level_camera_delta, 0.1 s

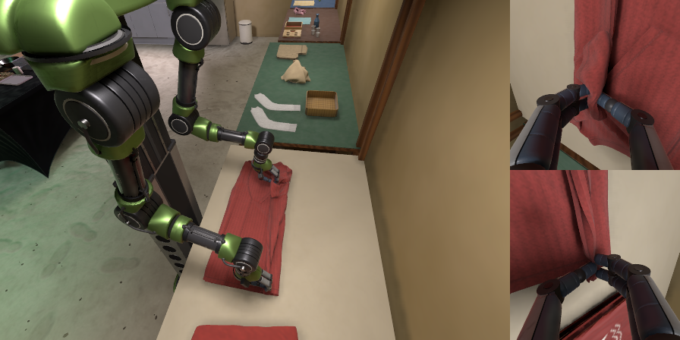R -7 906 302, 47 88 -9, 86 -48 -16, 0, tips 0 -6 142, 12 7 145, -12 7 144. L 46 880 768, 44 90 -8, -88 44 16, 1, tips 0 8 143, 12 -10 145, -12 -10 145. Base. Camera 1748, -3 72 69, 100 5 0

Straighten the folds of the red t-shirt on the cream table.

R498506500500500498500t500514493i500487494m500487494 L495515500501500503499t500484492i500515493m500515493 B500500500
